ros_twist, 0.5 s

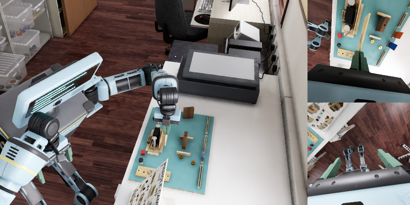R 340 -133 334, 0 0 -100, 0 -100 0, 110. L 451 370 191, -1 0 -100, 88 47 0, 3. Base. Camera 1047 -508 1257, -46 61 -65, 79 62 1

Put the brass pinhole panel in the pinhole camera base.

right_twist: {linear: {x: 0.000, y: 0.000, z: 0.000}, angular: {x: 0.00, y: 0.00, z: 0.00}}
right_gripper: {position: 0.110}
left_twist: {linear: {x: -0.172, y: 0.020, z: -0.006}, angular: {x: 0.00, y: 0.01, z: -0.07}}
left_gripper: {position: 0.000}
cmd_vel: {linear: {x: 0.000, y: 0.000}, angular: {z: 0.000}}
